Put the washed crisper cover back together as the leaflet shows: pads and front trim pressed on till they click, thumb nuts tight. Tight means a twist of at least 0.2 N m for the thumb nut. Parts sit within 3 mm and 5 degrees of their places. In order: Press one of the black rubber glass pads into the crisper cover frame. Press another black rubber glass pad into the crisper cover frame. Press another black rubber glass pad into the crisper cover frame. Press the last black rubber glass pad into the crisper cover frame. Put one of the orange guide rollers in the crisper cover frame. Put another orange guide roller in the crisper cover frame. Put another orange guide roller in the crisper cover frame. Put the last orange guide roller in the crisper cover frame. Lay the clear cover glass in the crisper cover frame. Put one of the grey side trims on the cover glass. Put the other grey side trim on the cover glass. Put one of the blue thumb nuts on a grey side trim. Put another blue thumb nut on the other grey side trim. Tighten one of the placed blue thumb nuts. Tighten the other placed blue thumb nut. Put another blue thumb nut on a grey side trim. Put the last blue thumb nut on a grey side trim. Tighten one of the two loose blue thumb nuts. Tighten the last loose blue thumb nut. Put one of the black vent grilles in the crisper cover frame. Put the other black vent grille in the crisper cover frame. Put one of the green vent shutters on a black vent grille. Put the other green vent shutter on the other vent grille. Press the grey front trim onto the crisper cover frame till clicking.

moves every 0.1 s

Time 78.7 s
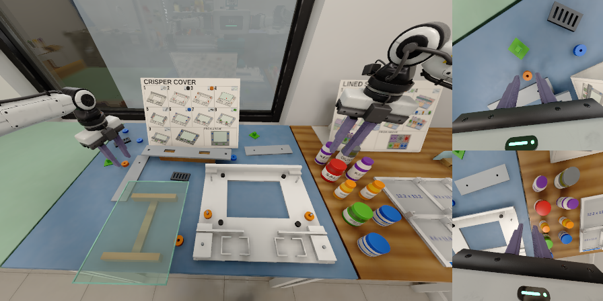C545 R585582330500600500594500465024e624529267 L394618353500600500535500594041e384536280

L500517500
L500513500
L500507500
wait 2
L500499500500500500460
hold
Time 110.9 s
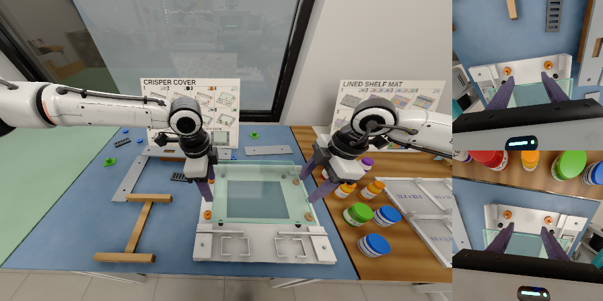C545 R563608313488599500498500400070e627536264 L488608315511599499502501600070e409526296

L515495499
R483497501
hold
L516495499
R484497500501500506500
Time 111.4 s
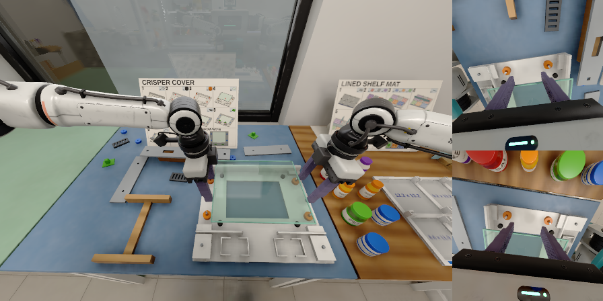C545 R563608313488599500498500400070e627536263 L488608315511599499502501600070e409526296

hold
hold
R484505500 L516503499
R484512500 L516510499
R484514500 L516512499
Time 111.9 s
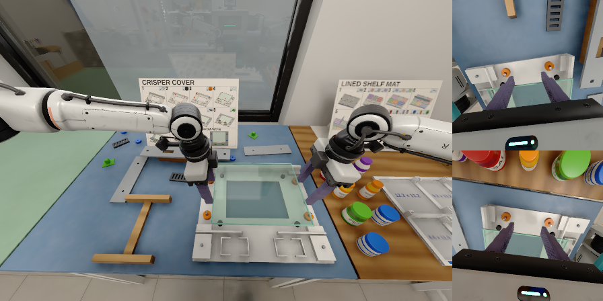C545 R563612313487599500498499400070e627537263 L488613314512599499502501600070e409528297

R484510501 L516509499
R484505500 L515503499
R483499500501500505500 L515498499
hold
L516495499
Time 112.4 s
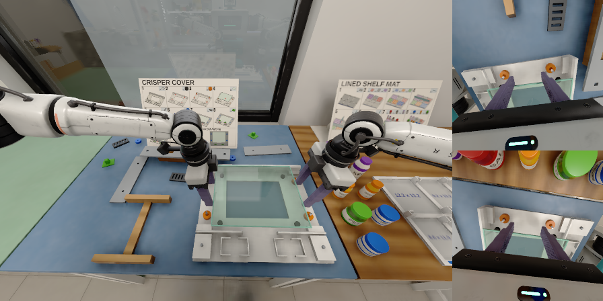C545 R563615313488599500498499400070e627539264 L488616314512599499502501600070e409530297

hold
R485499500 L517495497
R485501499501499505500 L517496495501498493500
R484503499 L516499496
R484504500 L516502499500499494500
R484504502500500506500 L516503501
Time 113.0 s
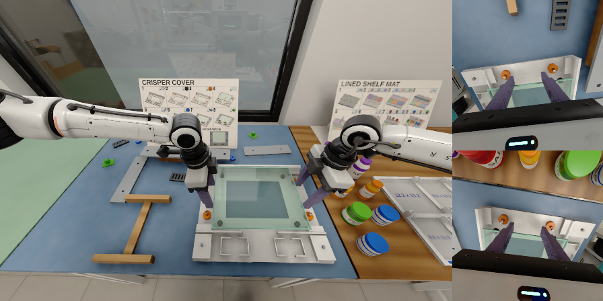C545 R563617313488599500499500400070e627539264 L488617313512599499501501600070e409531297

R484503503 L516502502
R484502502 L516501502
R484502501 L516501501
R484502501 L516501500
R484502501 L516500500
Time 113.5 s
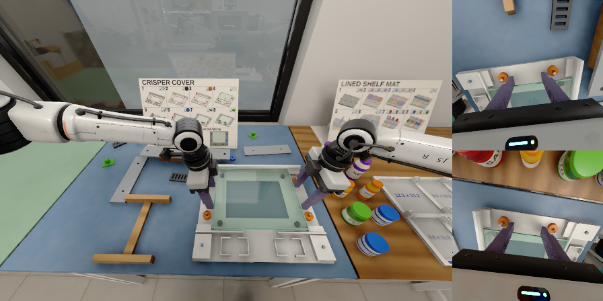C545 R563620314487599499499499400070e626541264 L488621314512599499501501600070e410533297

R484502501 L516500500
R484502500 L516499499
L516498499
hold
hold
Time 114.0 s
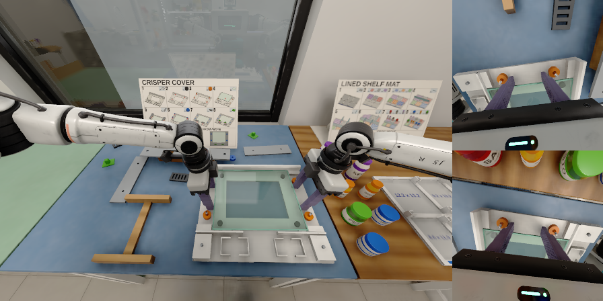C545 R563622314487599500499499400070e626541264 L488622314512599499501501600070e410534297

hold
R488497500 L512495500
R493497500 L507495499
R496497500 L504496499
R499498500 L500497500
R502498501 L498497500
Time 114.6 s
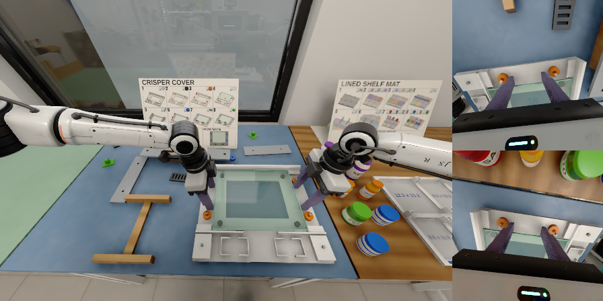C545 R563622314484599500500500400070e627541263 L488621314516599499501501600070e407534296

R504498501 L497498500
R504500500 L496500500
R504501500 L496500500
hold
L499500500
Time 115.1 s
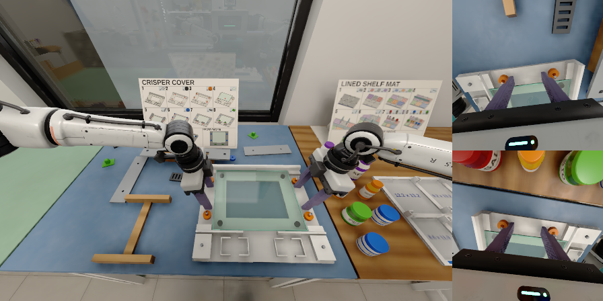C545 R565622314483598500499500400070e628541261 L486621314517598499500501600070e405534295

hold
hold
R500490500 L500489500e499490499
R500479500 L499477500500499500500
R500468500 L492466503500495501500
R499463500 L482463505500490501500
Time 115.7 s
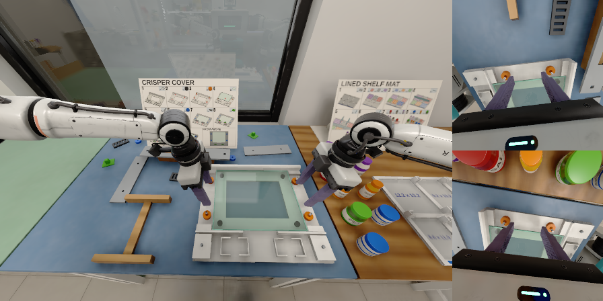C545 R565613314483598500500500400070e629539260 L484612315517599500497500600070e403529294

R500469500 L468474509500482502500
R500480499 L457489512499476503500
R500490500e500493500 L452498514498473503500e474496480
L450500515499472504500e476497480
L450500514499472504500e478499480
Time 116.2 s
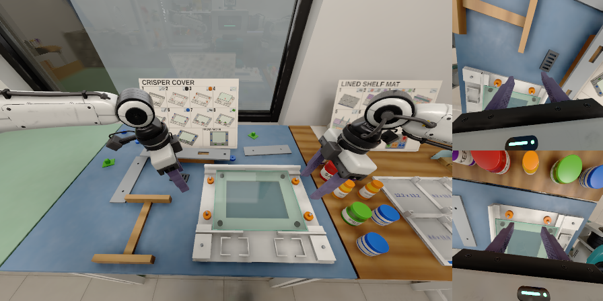C545 R565603314483599500499500400070e629535260 L462605321511599505454500589070e389525283

L451500514498472503500e481499481
L451500514497472503500
L451500514498472503500
L451500514498473503500
L451500514497473502500
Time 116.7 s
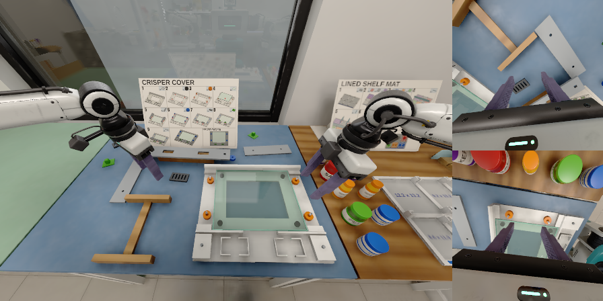C545 R565603314483598500499500400070e629535260 L434605329503600505415500553070e379526273

L451500514497472502500e492499489
L452501514497472502500
L457506513498475501500
L463513511498479501500
L476517507499487501500
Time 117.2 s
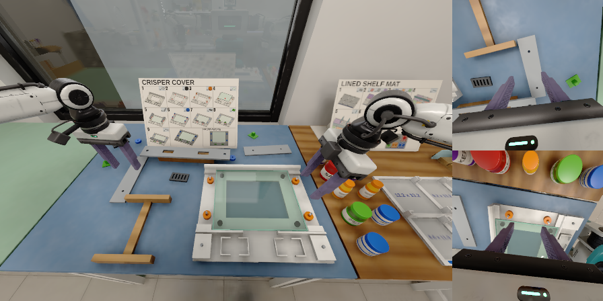C545 R565603314483599500499500400070e629535260 L410608336501600500400501506070e376528270

L490517503500495501500
L497511501500499501500
L500503500
hold
hold
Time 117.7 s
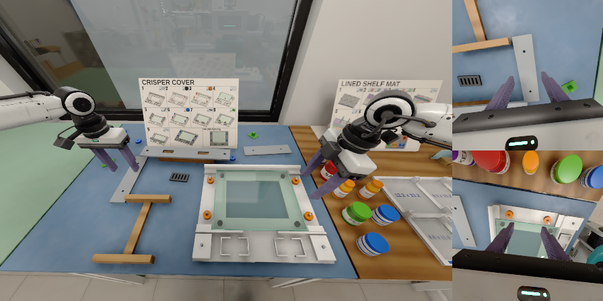C545 R565603314483599500499500400070e629535260 L407612337500600499400500501070e376529270

L500509500
L500519500
L500522500501500500500
L500520500e501504502
L500516500e502501503
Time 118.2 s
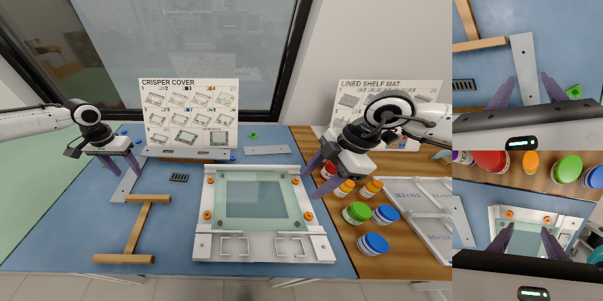C545 R565603314483599500499500400070e629535260 L407620337500600500400500501070e377532271

L501512500e502502503
L500506500e501502502
L500502500e500501500
Le500500500
L500500500500500500460
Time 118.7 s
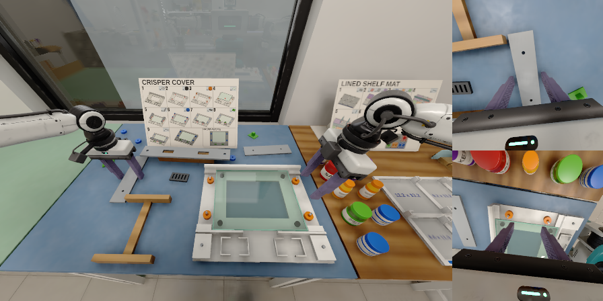C545 R565603314483599500499500400070e629535260 L407624337500600500400500501070e377533272

L500499500500500500460
L500500500500500500460
L500500500
L500500500500500500460
L500500500500500500490
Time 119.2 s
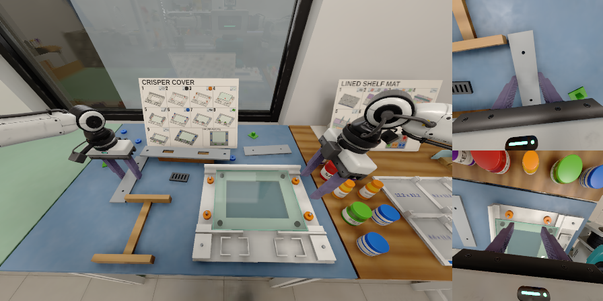C545 R565603314483599500499500400070e629535260 L407624337500600500400500501053e377533272

L500500500500500500490
L500500500500500500490
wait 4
L494498502
L488496504
L485494506
L486489505
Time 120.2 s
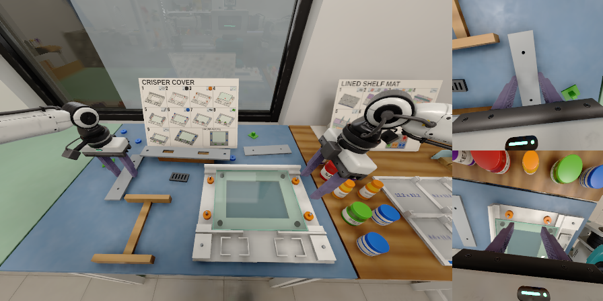C545 R565603314483599500499500400070e629535260 L403623338500600500400500501053e377533271

L492474503
L501460500
L517460495
L532469491
L542483488e507489508
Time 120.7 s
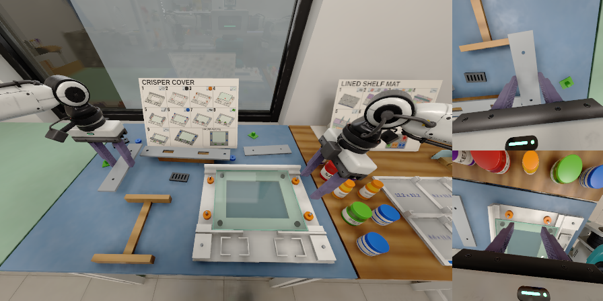C545 R565603314483599500499500400070e629535260 L410605336499600501400499501053e376528269

L548494486e509492511
L550499486e511494513
L550500486e513494515
L550500485e516493517
L550500485
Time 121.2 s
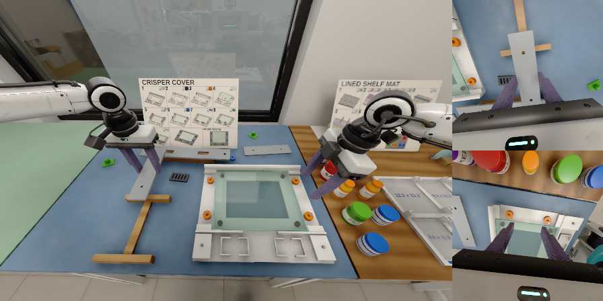C545 R565603314483599500499500400070e629535260 L438604328499600501400499501053e383523277

L550500486
L550500486
L549500486
L549500485e530494521
L549500485e532493520
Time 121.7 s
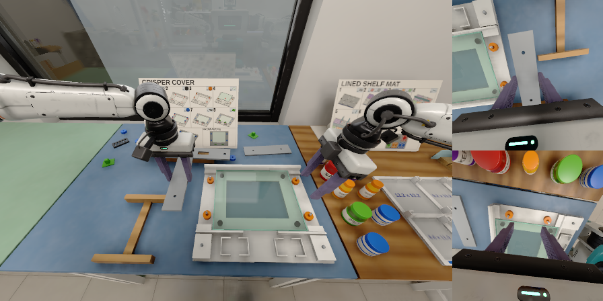C545 R565603314483599500499500400070e629535260 L465604320499600500400499501053e397521289

L549501486e536496520
L546509487e536503519
L540516489e533507516
L525519493e520509510
L510519497e508509505
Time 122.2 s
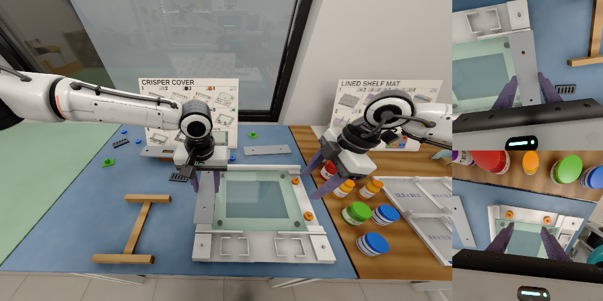C545 R565603314483599500499500400070e629535260 L485611315499600500400499501053e415522298

L503511499
L500504500
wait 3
L500499500
L500501500
L500505500500501500500
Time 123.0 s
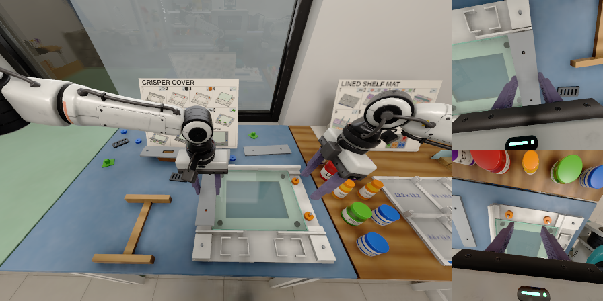C545 R565603314483599500499500400070e629535260 L485613315500600500400500501053e416524299

L500508500
L500509500
L500509500
L500508500
L500506500
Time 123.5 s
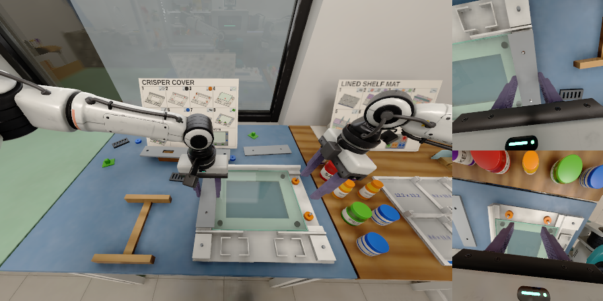C545 R565603314483599500499500400070e629535260 L485618315500600500400500502053e416527299

hold
L500501500499500500500
hold
hold
L500500500500500500500
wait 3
L500500500500500500515
L500500500500500500508
hold
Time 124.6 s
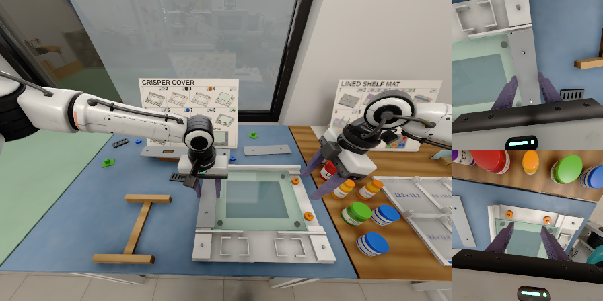C545 R565603314483599500499500400070e629535260 L485619315500600500400500502061e416527299

hold
hold
hold
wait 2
L500492500
L499483499499500500500
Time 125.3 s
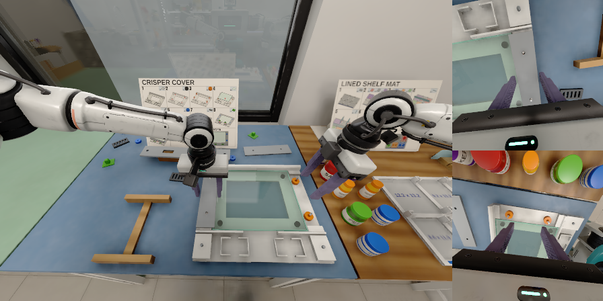C545 R565603314483599500499500400070e629535260 L485617315500600500400500502061e416526299

L499473499
L500468500
L500473500
L500482500500500500500
L500491501
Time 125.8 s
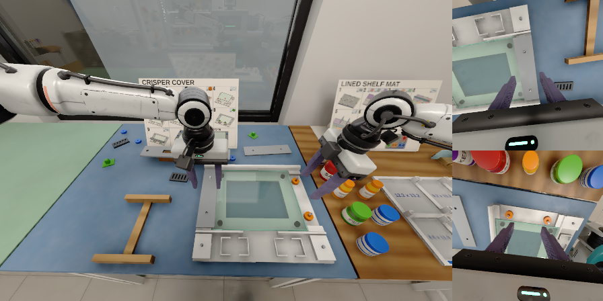C545 R565603314483599500499500400070e629535260 L485603315500600500400500502061e414520297

hold
L500500500
hold
B500500501
B500500511
B500500528
B500500542
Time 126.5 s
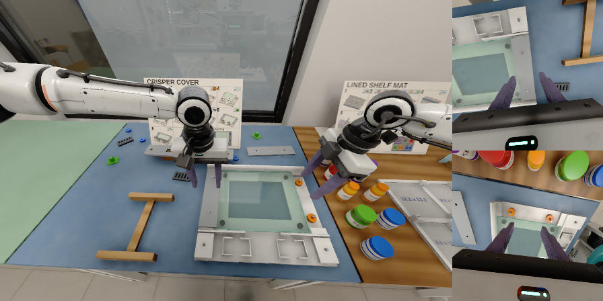C545 R565603314483598500499500400070e629535260 L485603315500600500400500502061e414520297

R498500501 B499500545
L499500500 B499500537
B500500519
R502500499 L502500500
hold
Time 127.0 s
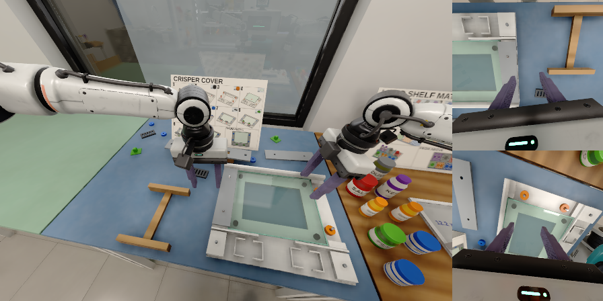C545 R565603314483599500499500400070e629535260 L485603315500600500400500502061e414520297

hold
hold
L499500500
hold
hold
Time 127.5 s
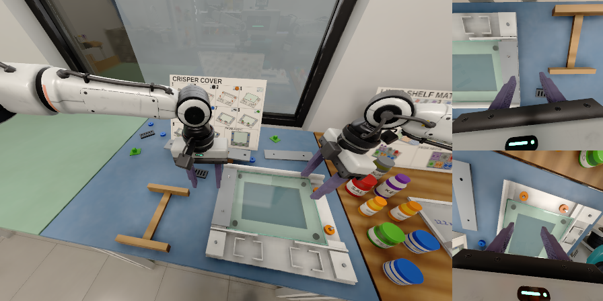C545 R565603314483599500499500400070e629535260 L485603315500600500400500502061e414520297

R501500511500500499500
R502501524500501498500
R504501538500501496500
R505501547500501495500
R505501551500501495500
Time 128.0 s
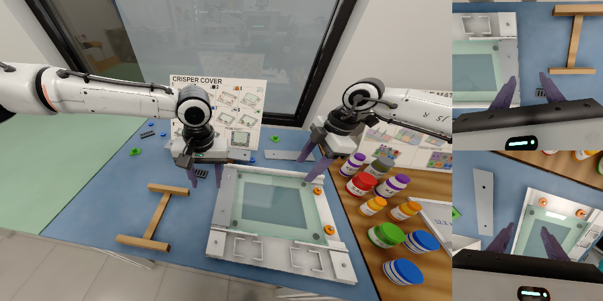C545 R567604332489599499498499400070e622535271 L485603315500600500400500502061e414520297

R505502553501501495500
R505501553501502495500
R506502552501502494500
R505507550501501494500
R505513545501501495500
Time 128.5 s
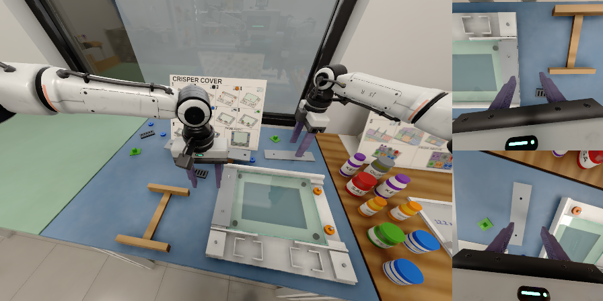C545 R569606360498600499495499400070e601536289 L485603315500600500400500502061e414520297

R504518530
R502518514501500498500
R501512505
hold
hold
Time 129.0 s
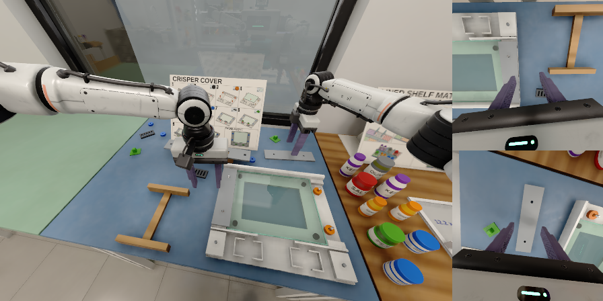C545 R570612366500600499495499400070e591539295 L485603315500600500400500502061e414520297

hold
R501509500501501500500
R502518499501502500500
R501522499
R500520500
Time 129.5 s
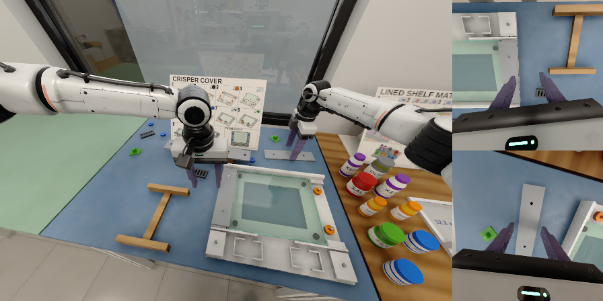C545 R570620366500600500493500400070e592542294 L485603315500600500400500502061e414520297

R499517500
R500512500
R500507500
hold
hold
R500499500500500500460
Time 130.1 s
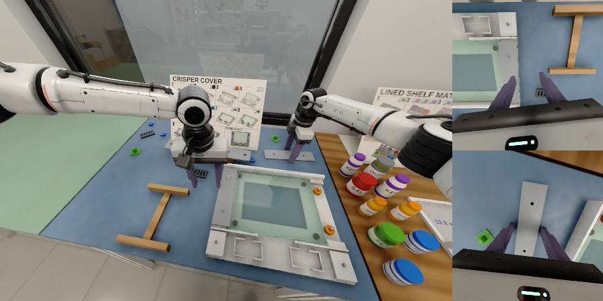C545 R570624366500600500493500400070e591545294 L485603315500600500400500502061e414520297

R501499500500501500460
R500500500500500500460
R500500500
R500500500500500500460
R500500500500500500490
R500500500500500500490
R500500500500500500490
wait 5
R500489500
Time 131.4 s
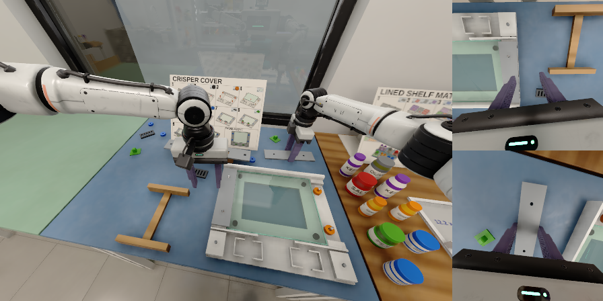C545 R571624366500600500493500400053e591545294 L485603315500600500400500502061e414520297

R500476499
R500463497501498500500e510477498
R501457492500495500500e513476495
R503465483499489500500e519482490
R504479474499482500500
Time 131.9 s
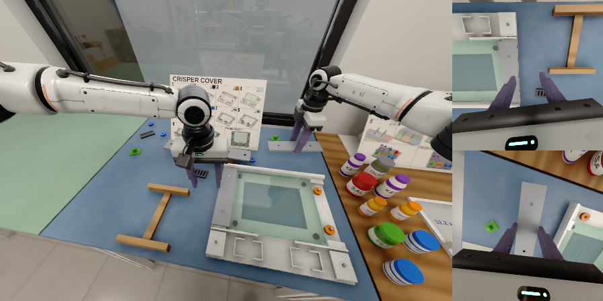C545 R571606362500600501502501400053e598535291 L485603315500600500400500502061e414520297

R504492470499480500500
R504497470499479500500
R504500469499479500500
R504500470499479500500
R504500470499479500500
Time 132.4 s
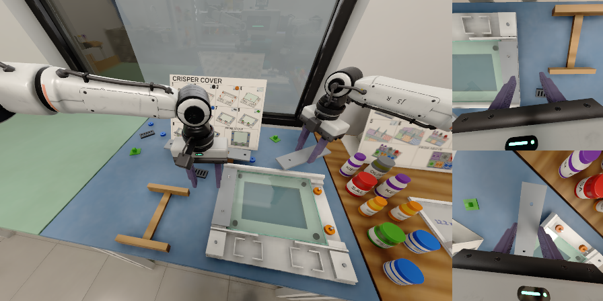C545 R573604345501600501541501409053e613533281 L485603315500600500400500502061e414520297

R504500470499479500500
R505500470499479501500
R505500470499480501500
R504500469499480500500
R504500469499479499500
